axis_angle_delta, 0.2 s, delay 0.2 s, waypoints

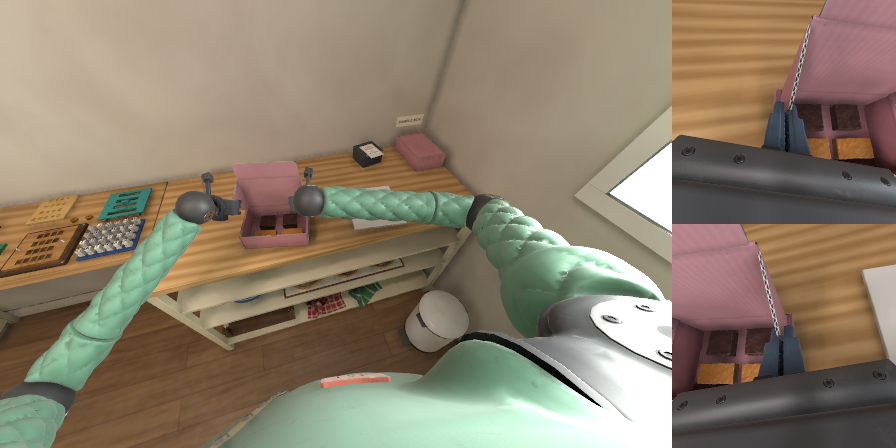R 730 -66 157, 74 -1 -67, 0 -100 2, 2. L 772 174 156, 70 -25 -67, -35 -94 -2, 2. Base. Head -15 49. Camera 139 -19 711, 63 -17 -76, -26 -97 0

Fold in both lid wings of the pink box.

right position: -1.3 1.7 -1.5; rotation: 0.03 -0.64 -0.77 16.6; gripper: 0.0
left position: -1.6 -1.2 -1.4; rotation: -0.26 -0.59 0.76 16.6; gripper: 0.0
base: 0.0 0.0 0.0
head: 0.2 0.0
